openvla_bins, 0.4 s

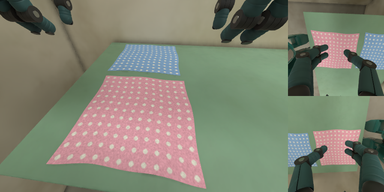R 116 -100 140, 0 70 71, -12 71 -70, 45, tips 0 -31 145, 12 31 147, -12 30 146. L -142 -123 161, 0 70 71, 13 -71 70, 39, tips 0 29 146, 12 -28 147, -12 -28 147. Base. Head 7 46. Camera 241, 0 -70 -72

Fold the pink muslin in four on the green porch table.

127 138 137 128 128 128 77 128 131 128 128 125 128 128 126 129 128 138 137 128 128 128 68 128 126 128 128 130 128 128 129 128 128 128 128 128 128
